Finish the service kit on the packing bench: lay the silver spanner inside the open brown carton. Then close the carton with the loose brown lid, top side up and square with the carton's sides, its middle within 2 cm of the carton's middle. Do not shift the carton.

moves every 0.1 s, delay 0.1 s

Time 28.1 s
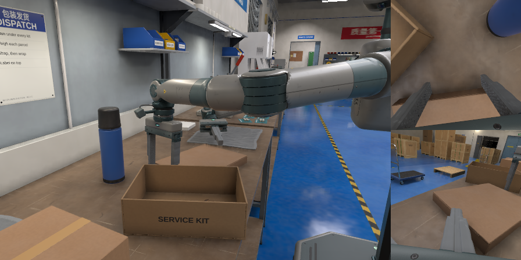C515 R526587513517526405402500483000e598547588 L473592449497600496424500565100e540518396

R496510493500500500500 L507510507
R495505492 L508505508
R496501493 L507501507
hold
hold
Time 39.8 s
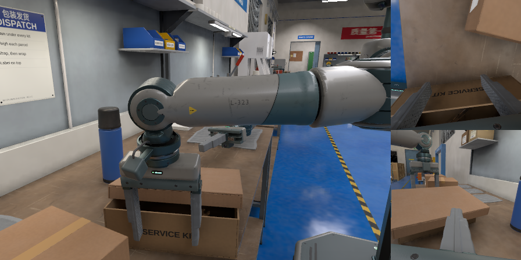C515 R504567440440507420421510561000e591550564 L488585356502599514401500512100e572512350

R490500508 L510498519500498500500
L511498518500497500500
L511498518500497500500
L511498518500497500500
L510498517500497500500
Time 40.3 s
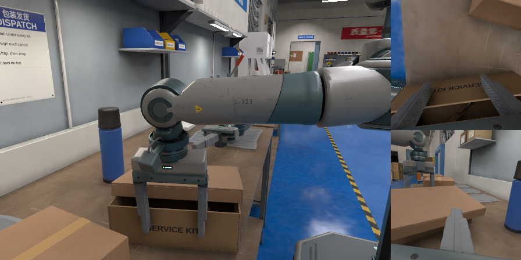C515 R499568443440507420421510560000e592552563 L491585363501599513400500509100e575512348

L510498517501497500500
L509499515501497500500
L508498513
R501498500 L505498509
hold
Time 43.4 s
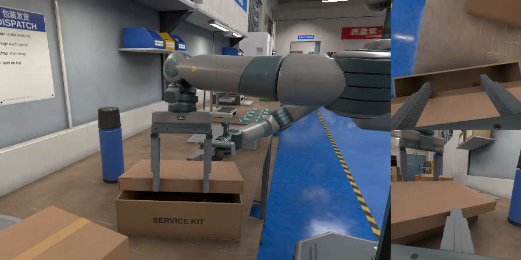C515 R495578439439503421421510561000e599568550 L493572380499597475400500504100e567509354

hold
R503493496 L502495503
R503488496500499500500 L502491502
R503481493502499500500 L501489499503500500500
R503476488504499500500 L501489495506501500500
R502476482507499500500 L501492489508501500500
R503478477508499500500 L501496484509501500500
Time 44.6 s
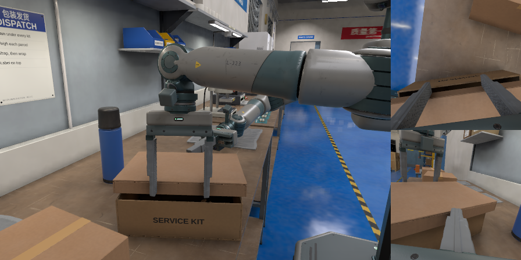C515 R495568430439513422421502562000e586542550 L493570371500599488400500504100e573508349

hold
hold
R503497496501500500500
hold
R503497496
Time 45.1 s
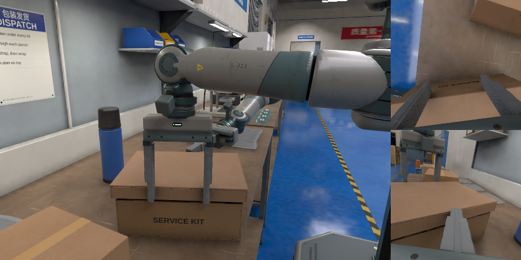C515 R495566426439517422421500562000e583535547 L493571368500600493400500505101e575509348

hold
hold
R502501497499499500500 L501500504
R502505498 L500502504
R503510498 L500507504
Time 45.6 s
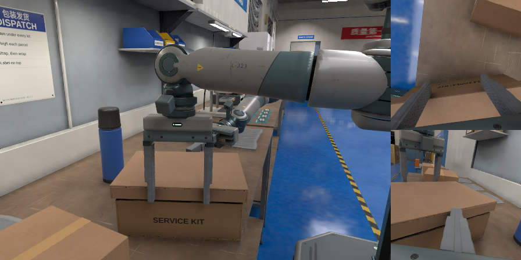C515 R495566426439517423421500562000e583534547 L493571367500600493400500505101e575509348

R503514497 L500512504
R503516497 L501516504
R503517497 L502516503
R506512498 L505513505
R510508499 L508508506
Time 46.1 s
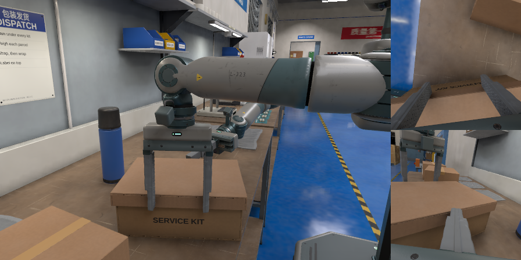C515 R495572426439517422421500562000e585541546 L492576368500600493400500505101e575510348

R512503501 L511504507
R513502501 L511501507
R509502499 L508501506
R505502497 L503502504
R502502496
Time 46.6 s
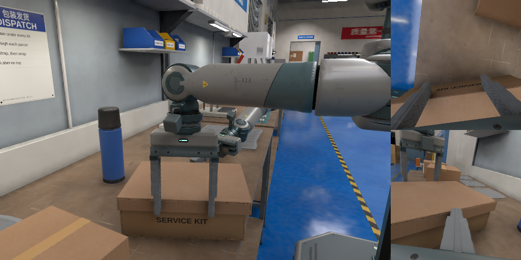C515 R498574427439516422421500562000e586543549 L495579369499600492400500505101e577510346

hold
L501499503
hold
hold
R503498505 L500498495
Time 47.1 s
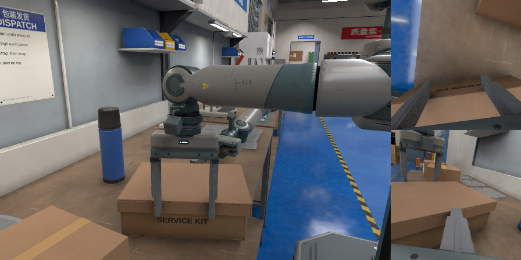C515 R498575427439516422421500562000e586544548 L495580369500600493400500505100e577510346

R504494513 L500494487
R503480518 L500479482
R502462520 L501462481
R502448518 L501447484
R503442515 L501442486499500500500
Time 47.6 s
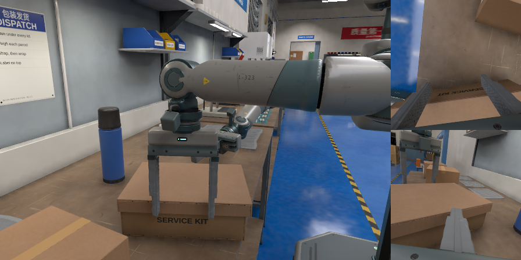C515 R499570431439516422421500562000e585539554 L495575364499600493400500505100e578509346

R502447512e492460511 L501446489e495488504
R502456509e496459511 L501456492
R502471506e497473505 L501471495
hold
L501493499
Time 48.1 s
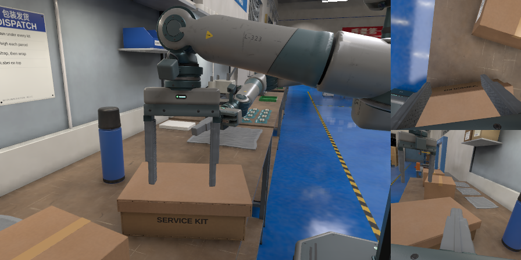C515 R499552436439516422421500561000e582520560 L495556360499600493400500505100e577506346

hold
hold
hold
hold
R501498500500500500540
R501498500500500500540
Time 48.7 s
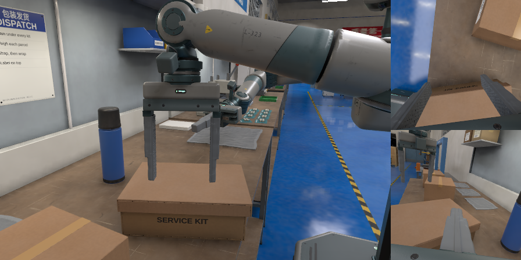C515 R499550436440516422421500561000e582518560 L495555359500600492400500505100e577506346

R501498500500500500540
R502499501500500500540
hold
hold
R501498501
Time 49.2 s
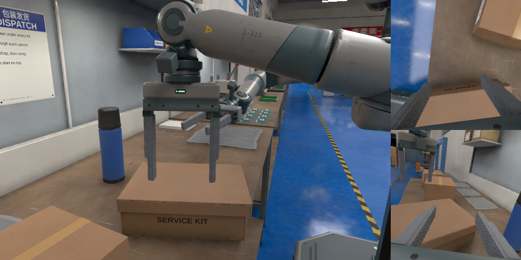C515 R499550436440517422421500561080e582518560 L495555359500600492400500505100e577506346

hold
hold
hold
hold
hold
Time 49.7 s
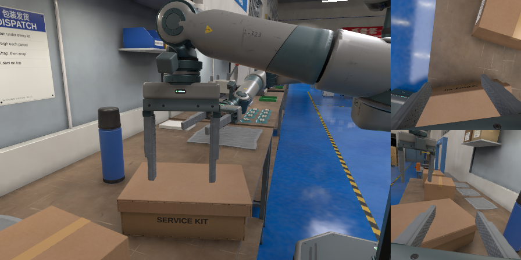C515 R499550436440517422421500561080e582518560 L495555359500600492400500505100e577506346

hold
hold
hold
hold
hold
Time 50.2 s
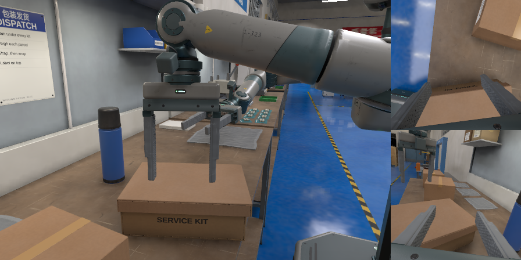C515 R499550436440517422421500561080e582518560 L495555359500600492400500505100e577506346

done
